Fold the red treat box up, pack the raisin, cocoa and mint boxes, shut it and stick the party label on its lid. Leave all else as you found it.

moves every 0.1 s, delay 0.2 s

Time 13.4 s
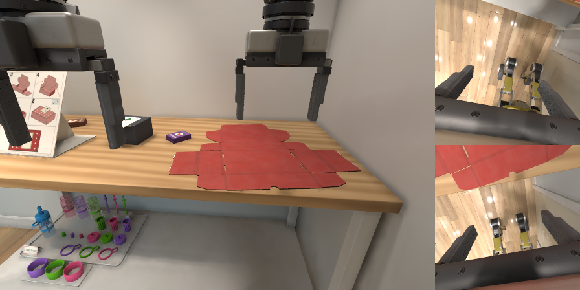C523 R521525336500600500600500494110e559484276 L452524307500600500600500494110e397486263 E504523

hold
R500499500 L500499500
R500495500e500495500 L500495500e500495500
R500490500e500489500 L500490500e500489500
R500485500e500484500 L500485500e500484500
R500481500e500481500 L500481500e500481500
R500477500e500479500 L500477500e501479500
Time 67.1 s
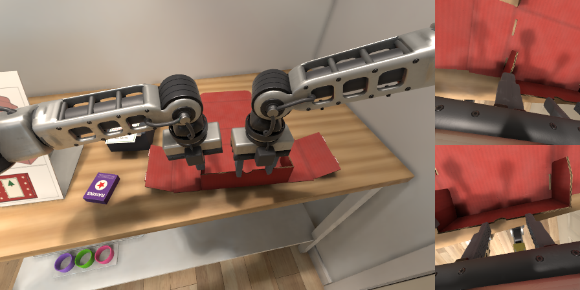C549 R517603319500600502599500512060e583520306 L486603323508599513599491512000e413552294 E496549

hold
L499502503497497501510
L496488510496494501518
L492483524496489501500
L488487534495485502512
L487494538494483502500
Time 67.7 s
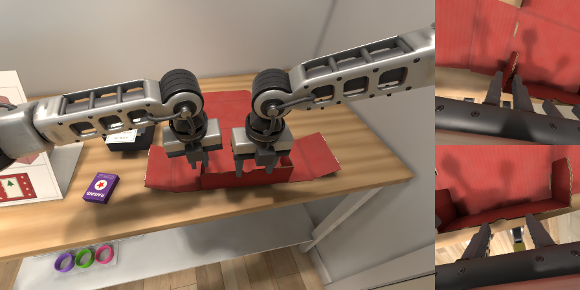C549 R517602318500600501599500512060e583520305 L485599326506599510598492519018e414549296 E496549

L488497538495483502510
L490499533496483501500
L493500528498483500506
L496502522500482500500
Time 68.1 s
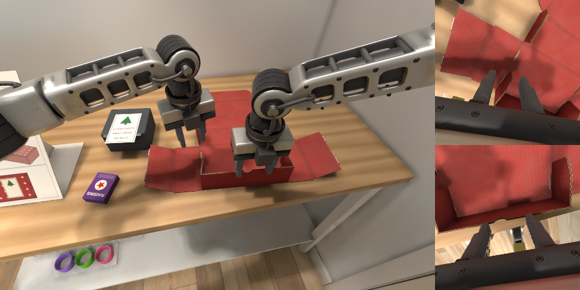C549 R517602318500600501599500512060e583520305 L480597339502600504591497540040e419546298 E496549

L499503517502482499505
L501503513503483498500
L502503510504483498504
L502504509504482498500
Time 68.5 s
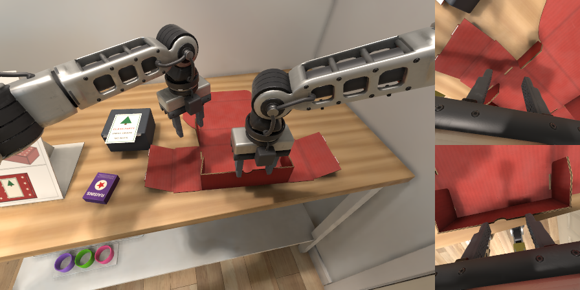C549 R517602318500600501599500512060e582520305 L478597349501600503577497563051e423545300 E496549

L502504509503482498504
L502504509503483499500
L502503509503483498504
L502503509504483498500
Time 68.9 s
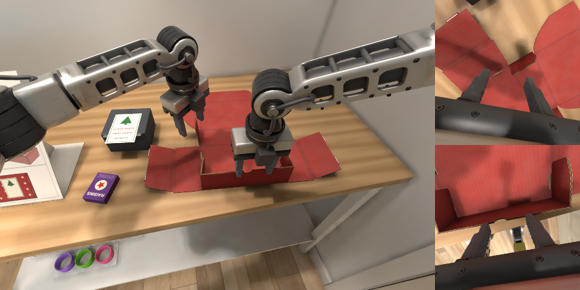C549 R517602318500600501599500512060e583520305 L479597352503600509558491581059e424546299 E496549

L501504509504483498505
L502504509503483498500e505507499
L502504510503482498504
L502504509503482498500
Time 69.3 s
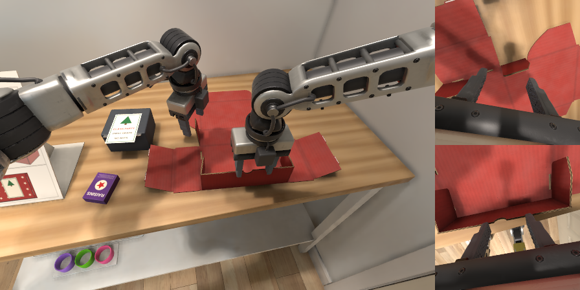C549 R517602318500600501599500512060e583520305 L480598356502599516532484594068e426548299 E496549

L501504509503483498505
L501509509503483499500
L501517509503484499500
L501528506503488499500
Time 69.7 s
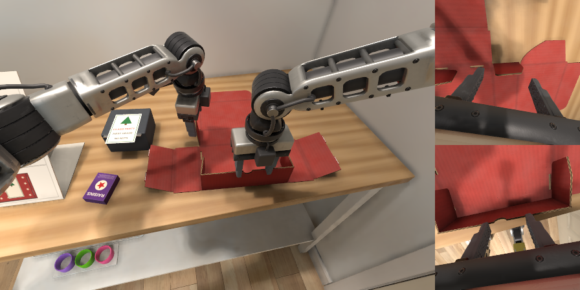C549 R517603318500600501599500512060e582520305 L480599359500598520508480598077e427549299 E496549

L501535502502493499500
L501527497
L501513493
L500502491
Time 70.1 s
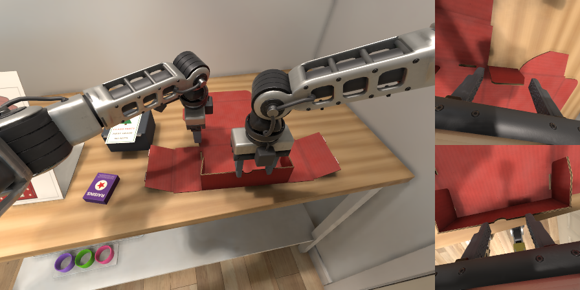C549 R517603318500600501599500512060e582520305 L481611360497597524489476596077e430555298 E496549

L501499488
L502496485
L503493482496501500500
L503491477489501499500
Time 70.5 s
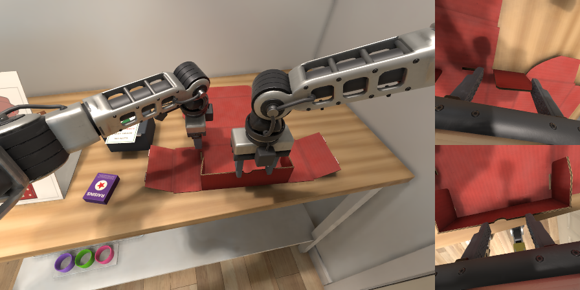C549 R517603318500600501599500512060e583520305 L481610358497596527489473596079e427555297 E496549

L504489474482500498500
L503490472480500498500
L503494471483501499500
L503501472488501499500
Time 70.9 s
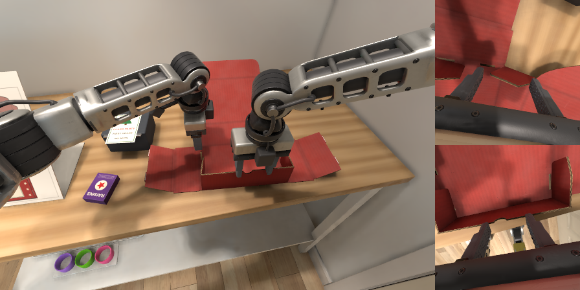C549 R517603318500600501599500512060e583520305 L482605351499599516489484598078e426553298 E496549

L503507474
L502511476
L502514480
L504516485
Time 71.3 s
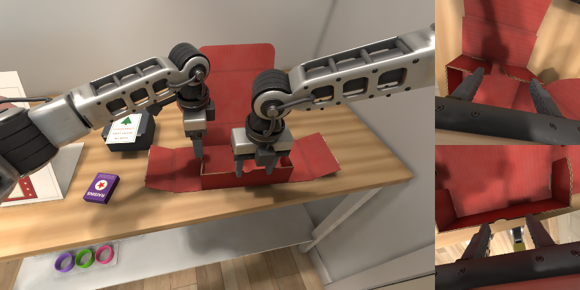C549 R517603319500600501599500512060e583520305 L483602340501600503489498599077e425554297 E496549

L505517489
L505518489
L502518490497501501503
hold
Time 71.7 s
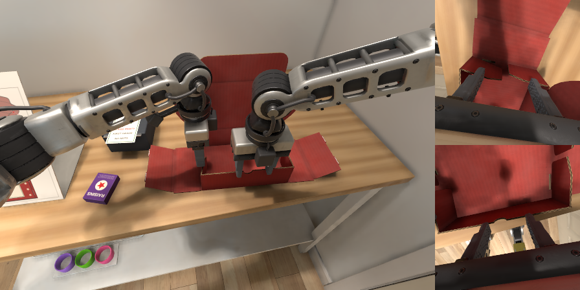C549 R517603318500600501599500512060e583520305 L485604335501600503488497599075e423556296 E496549

hold
hold
L499517492
hold
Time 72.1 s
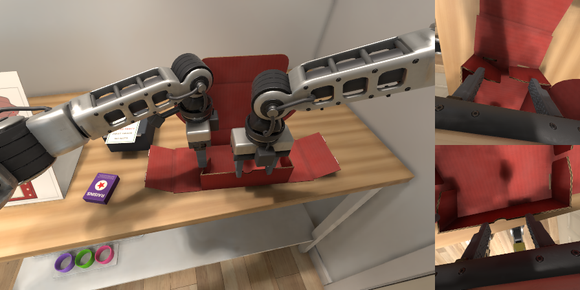C549 R517603318500600501599500512060e582520305 L486604335502600502487498599075e424556296 E496549

hold
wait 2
R501512502499500500497
R505499504
R513486507501500500487
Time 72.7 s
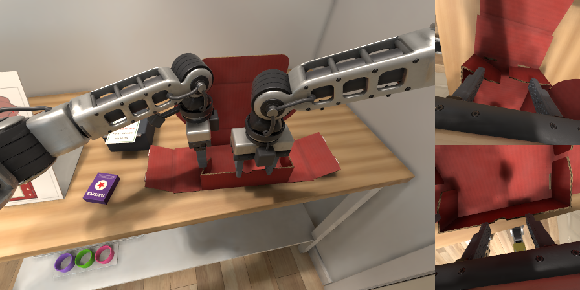C549 R517603318500600501599500512060e582520305 L486604335502600502487498599075e424556296 E496549

R526480513504500501500
R539484517505501501490
R545492520505501500500
R546496522506501500491
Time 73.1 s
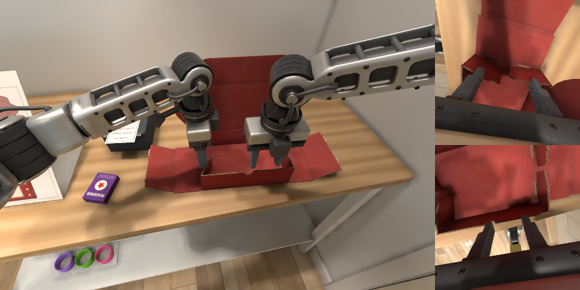C549 R528596323499600505599500511037e593517299 L486603334502600501488500599077e424556296 E496549

R546499522506502502500
R545501522506503503491e528503472
R544503523505504504500
R543505524504506505492
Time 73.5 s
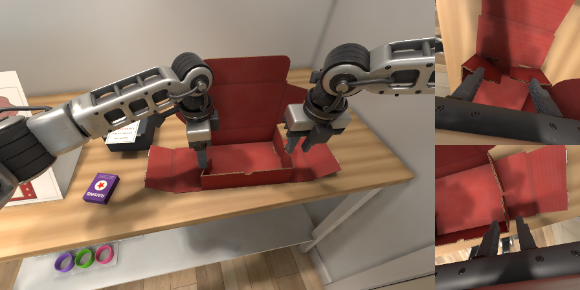C549 R548595332497599514600502509019e607519287 L486603334502600500488500599077e424556296 E496549

R543507524504507506500
R543508525504507506495
R542509524504507507500
R539513523504506507495
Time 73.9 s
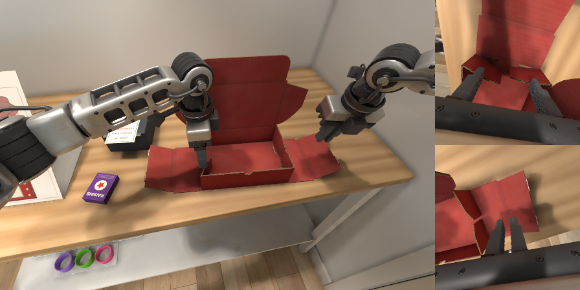C549 R567598343489597521599511500002e615523277 L486603334502600500488500599077e424556296 E496549

R529526518503502506500
R517538513502499505500e497511506
R506541507501497504500e494511510
R499535502501496503500
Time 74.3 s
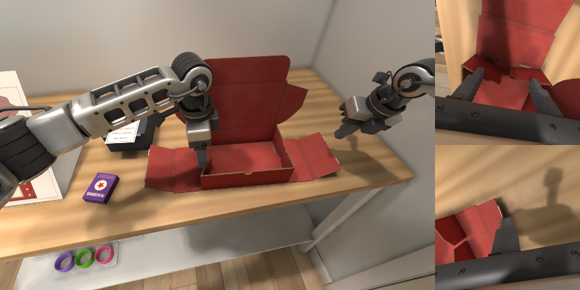C549 R579606350482595525598520496000e616526275 L486603334502600500488500599077e424556296 E496549

R497521500
hold
hold
hold
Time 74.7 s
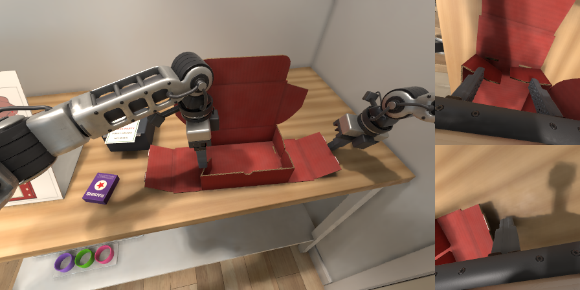C549 R579618351477594525597523500000e614531278 L486603334502600500488500599076e424556296 E496549

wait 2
R500501501
hold
R499501501
hold
R500501501
hold
R496500501
R489500501500499500500
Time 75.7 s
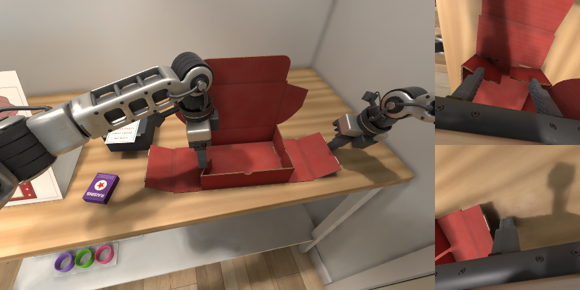C549 R579618351478594525597523500000e614531278 L486603334502600500488500599076e424556296 E496549

R485493500501499500500
R484483499503499500500
R484478499505499501514
R482480498506498503500
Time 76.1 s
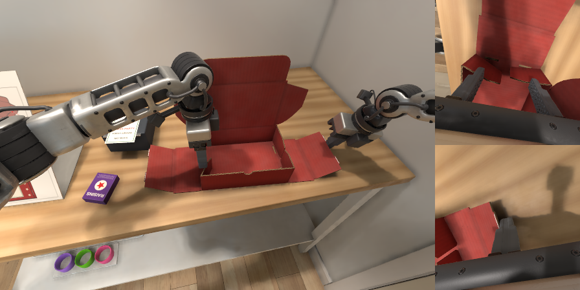C549 R574614351477593527597523502000e614529278 L486603334502600500488500599076e424556296 E496549

R481482499506497506540
R479481499504496509530
R476482499503496512528
R473488498501498516500
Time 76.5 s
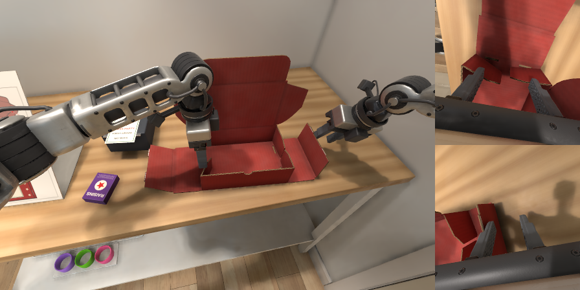C549 R567606350471589534595529507043e616528275 L486603334502600500488500599077e424556296 E496549

R471497498500500517507
R469505497500501516500
R469507497501501512480e496505507
R471505497501501507500
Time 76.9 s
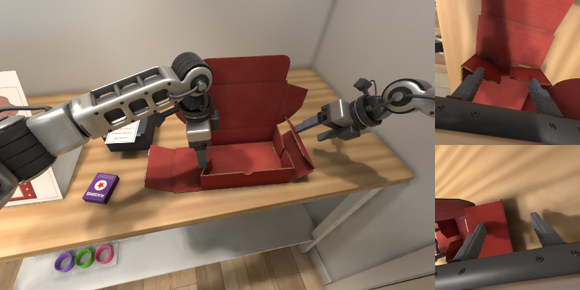C549 R555602349451580535586550509076e617530273 L486603334502600500488500599077e424556296 E496549

R474502498502501500475
R479501498504502492500e490484517 Le499507497
R481500498505502488497e488481518
R483501498506502486500e489493516
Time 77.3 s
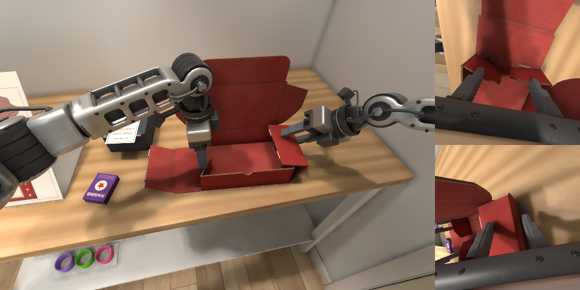C549 R543603347448576539585553509049e614528279 L486604334502600500488500599076e424556296 E496549

R486505499506503485496e490507515
R490510500507503484500
R496516501507502483489
R503519502505501482500
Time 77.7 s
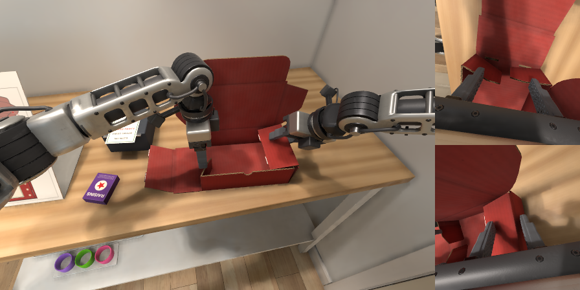C549 R537604347464581547593535510042e610528284 L486604334502600500488500599077e424556296 E496549

R507522502503500482490
R510522502501501484480
R507523501500501488490
R504523501499500493492
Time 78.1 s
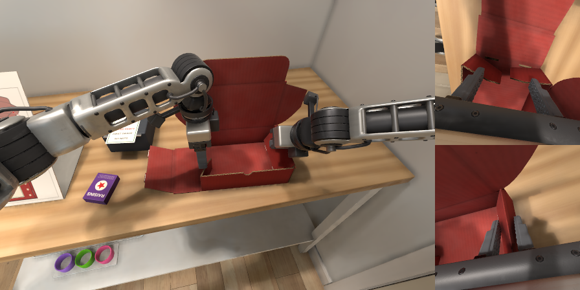C549 R539610347489583555599506511016e603531292 L486604334502600500488500599077e424556296 E496549

R503517501498500497500
hold
hold
hold
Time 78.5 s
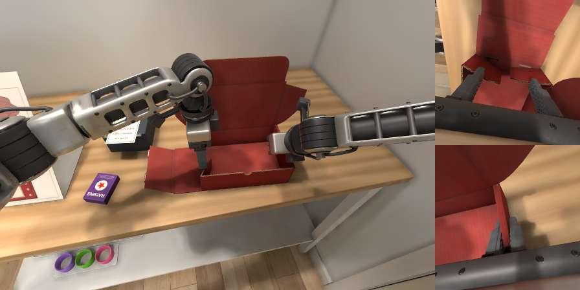C549 R539614347494583556599500511009e601533294 L486604334502600500488500599077e424556296 E496549

hold
R501509500
hold
hold
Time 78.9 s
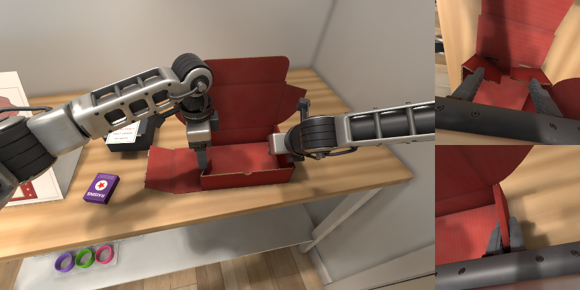C549 R539614347494583556599500511009e601533294 L486604334502600500488500599077e424556296 E496549

hold
hold
hold
hold
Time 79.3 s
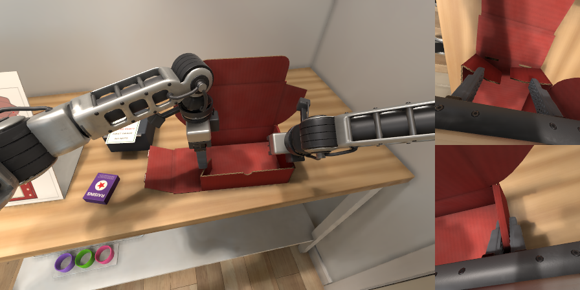C549 R539614347494583556599500511009e601533294 L486604334502600500488500599077e424556296 E496549

hold
hold
hold
hold
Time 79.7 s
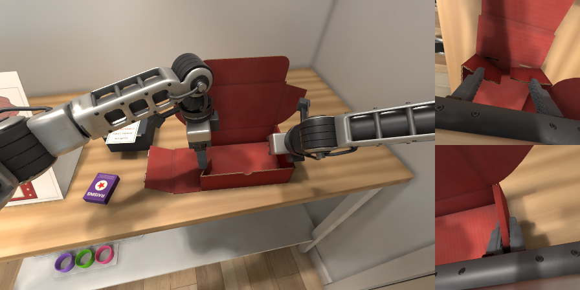C549 R539614347494583556599500511009e601533294 L486604334502600500488500599077e424556296 E496549

hold
hold
hold
hold
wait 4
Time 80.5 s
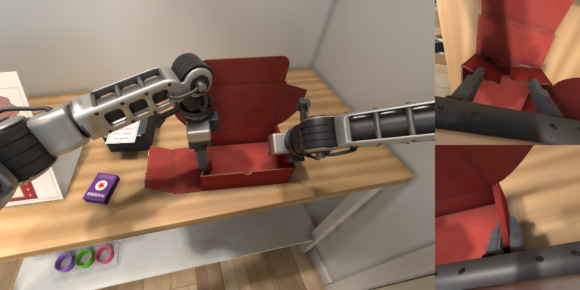C549 R539614347494583556599500511009e601533294 L486604334502600500488500599077e424556296 E496549

hold
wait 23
R501508500498501500496
R501510500498501500497
R501513500
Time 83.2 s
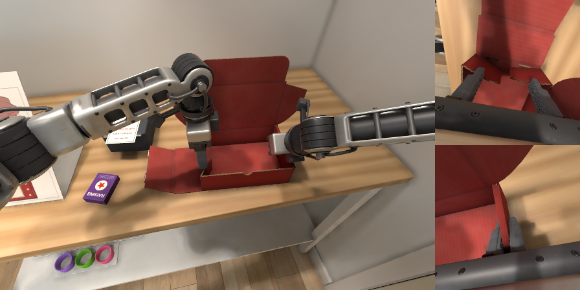C549 R539614347494583556599500511009e601533294 L486604334502600500488500599077e424556296 E496549

R501517500
R501522500
R501526500
R501528499497501500508
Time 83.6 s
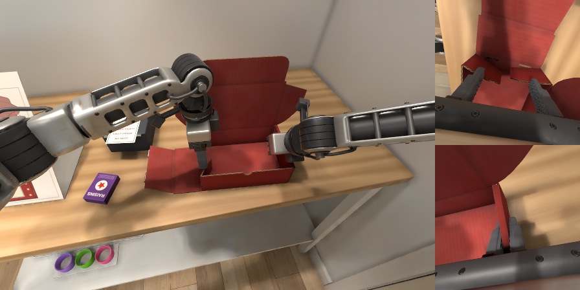C549 R539615348494583556599500511009e601534294 L486604334502600501488500599076e424556297 E496549

R501526499
R501520501500500500500
hold
hold
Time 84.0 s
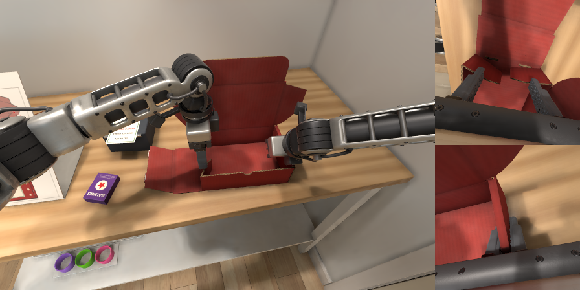C549 R539618347494584553599500511010e600535295 L486604334502600500488500599076e424556297 E496549

L495502495500505503497e497503499
Re496510502 L491488495501509503490
L487483500503513502500
L485485503503517502492
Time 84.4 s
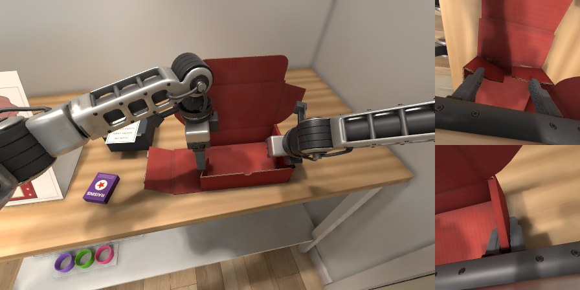C549 R539617347494585553599500511010e600534295 L485602332501600499492501600067e424556296 E496549

L484492502503519503500
L483496502502518502492
L483498502502518502500
L484499502502518502493
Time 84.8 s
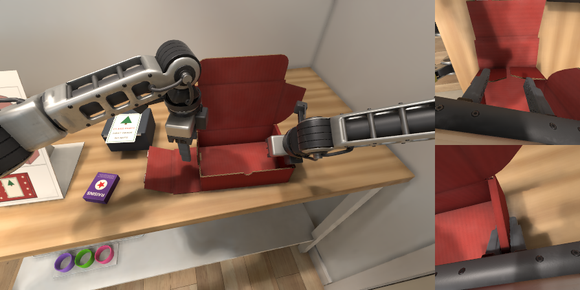C549 R539617347494585553599500511009e599533295 L477596332498600505520495598050e416552295 E496549

L485499502502518502500
L484499502502518501492
L484499502503518501500
L484500503503518502493
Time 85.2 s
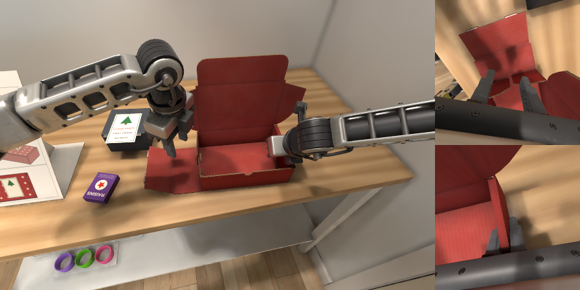C549 R539617347494585553599500511009e599533295 L471595332498600509543493590036e411550294 E496549

L483501504503518502500
L482502504503518502494
L482503505503518501500
L482504506503518501494
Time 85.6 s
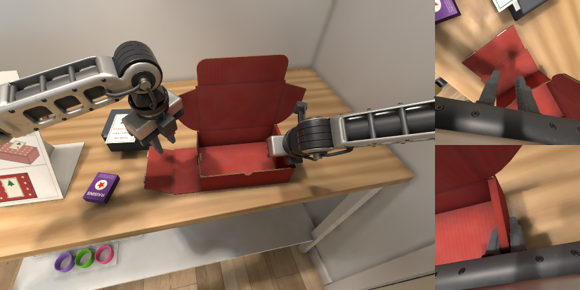C549 R539617347494585553599500511009e599533295 L464595332499599515566490574022e403548290 E496549

L481506506504518501500
L481507506504518501494
L481507507504517501500
L482506507504517501497
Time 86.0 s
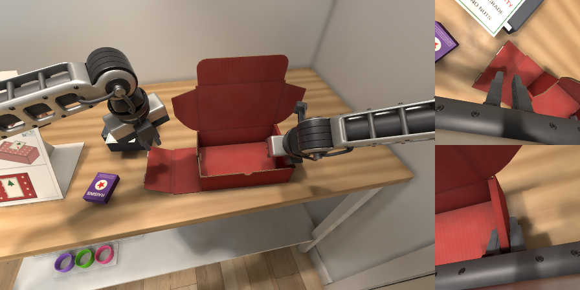C549 R539617347494585553599500511009e599533295 L456596334502598521584487553010e395547285 E496549

L482508507504518501500
L482512507504518501495
L484524506504516499500
L488535506504514498500
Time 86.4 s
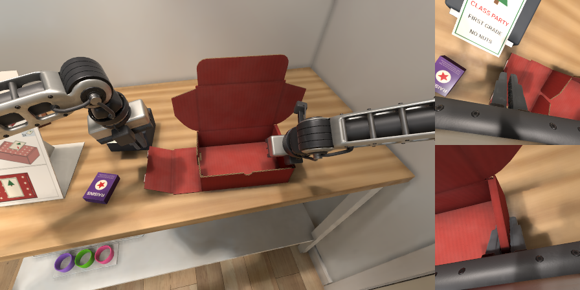C549 R539617347494585553599500511009e599533295 L447599336507596526595486528000e388546278 E496549

L495542504503508497500
L501541503501503496500
L502526502500501497500
L501510501
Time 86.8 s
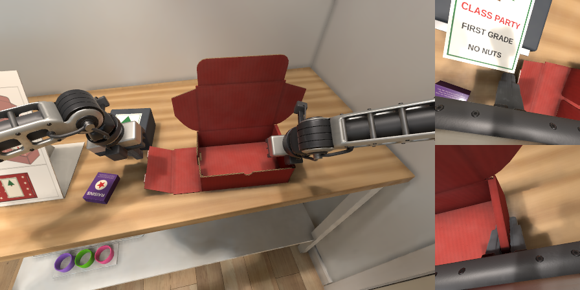C549 R539617347494585553599500511009e600533295 L444613337515594529598481511000e384550272 E496549

hold
hold
L500501502
hold
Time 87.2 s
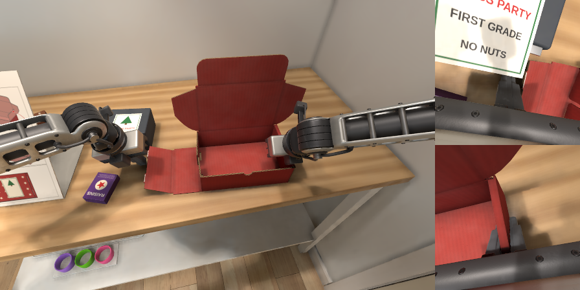C549 R539617347494585553599500512009e599533295 L444617337517594530597479510000e385553271 E496549

L500501503
L500502504
L501502504
L501502503
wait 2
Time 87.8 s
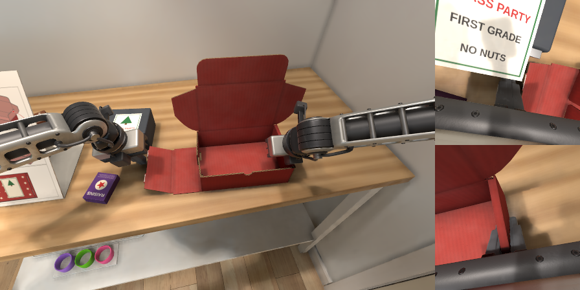C549 R539617347494585553599500512009e599533295 L444618338517594530597479510000e385553271 E496549

L507501502
L514499503
L517489504502499500500
L517480503504499500514
L519479503505499498500
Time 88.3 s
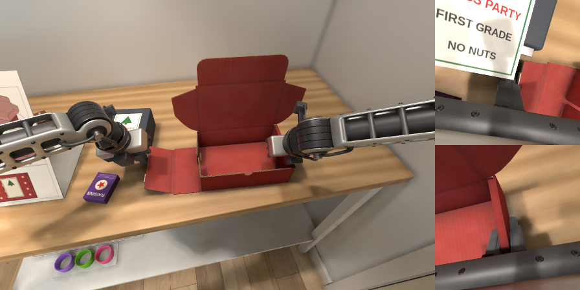C549 R539617347494585553599500511009e599533295 L447617338516594530597480511000e387553274 E496549

L520483503505499496535
L520483504505499492500
L522482504504499488527
L524486504504499485500
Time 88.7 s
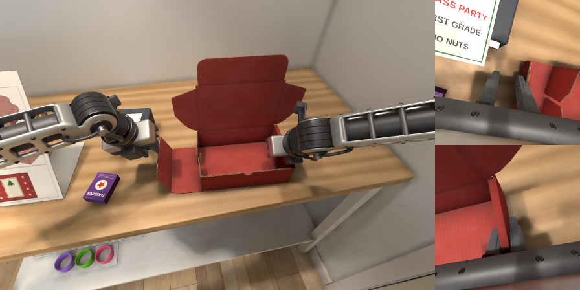C549 R539617347494585553599500511009e599533295 L454608339518591537597476511042e387552275 E496549

L528493504504500483507
L531502504503500484500
L533507504503499486480
L531507504502499491500
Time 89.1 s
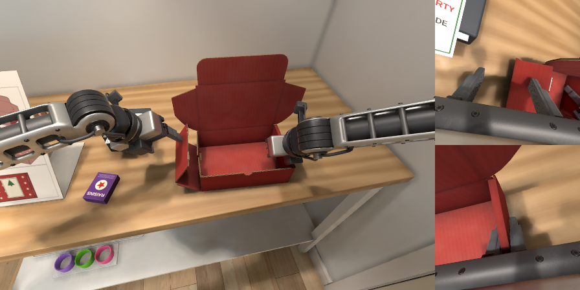C549 R539617347494585553599500512009e600533295 L466602340539581544588453510076e387556273 E496549

L528505504502499497491
L526503504502499507500
L524503504503498515497
L521505504504497518500
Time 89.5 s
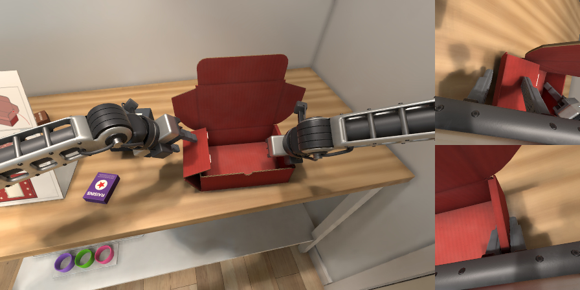C549 R539617347494585553599500512009e600533295 L478603341545575549582444509049e395561277 E496549

L516508504504497519496
L509513503503498520500
L502517502502498520490
L494521501500499519489
